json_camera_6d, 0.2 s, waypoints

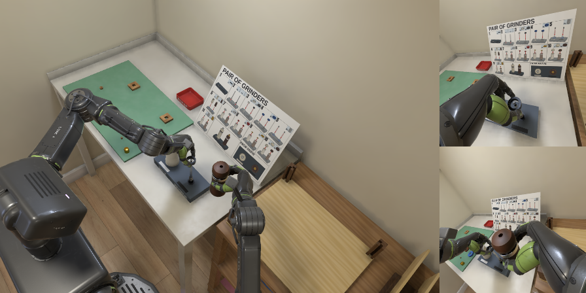R 6 93 999, -66 -8 75, 65 -57 51, 41, tips 15 17 124, 23 73 125, 6 73 124, -10 43 56, -22 42 51. L -100 43 1161, 29 67 68, -25 74 -62, 18, tips 15 -24 124, 15 -68 125, 7 -45 63, -10 -42 56, -22 -42 51. Base. Camera 1113, 7 -63 -78
{"right": {"position": [0.006, 0.093, 0.999], "rotation": [-0.380, -0.821, -0.427, 0.649, -0.565, 0.509], "gripper": 0.041, "thumb": [0.015, 0.017, 0.124], "index": [0.023, 0.073, 0.125], "middle": [0.006, 0.073, 0.124], "ring": [-0.010, 0.043, 0.056], "little": [-0.022, 0.042, 0.051]}, "left": {"position": [-0.100, 0.043, 1.161], "rotation": [0.921, -0.011, -0.389, -0.254, 0.741, -0.622], "gripper": 0.018, "thumb": [0.015, -0.024, 0.124], "index": [0.015, -0.068, 0.125], "middle": [0.007, -0.045, 0.063], "ring": [-0.010, -0.042, 0.056], "little": [-0.022, -0.042, 0.051]}, "base": [0.000, 0.000, 0.000]}

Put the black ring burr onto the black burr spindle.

{"right": {"position": [0.006, 0.093, 0.999], "rotation": [-0.380, -0.821, -0.427, 0.649, -0.565, 0.509], "gripper": 0.026, "thumb": [0.017, 0.049, 0.115], "index": [0.022, 0.059, 0.122], "middle": [0.006, 0.056, 0.118], "ring": [-0.011, 0.042, 0.056], "little": [-0.021, 0.041, 0.052]}, "left": {"position": [-0.103, 0.068, 1.192], "rotation": [0.921, -0.012, -0.389, -0.253, 0.740, -0.623], "gripper": 0.002, "thumb": [0.015, -0.035, 0.121], "index": [0.016, -0.056, 0.122], "middle": [0.007, -0.045, 0.063], "ring": [-0.011, -0.043, 0.056], "little": [-0.022, -0.042, 0.050]}, "base": [0.000, 0.000, 0.000]}
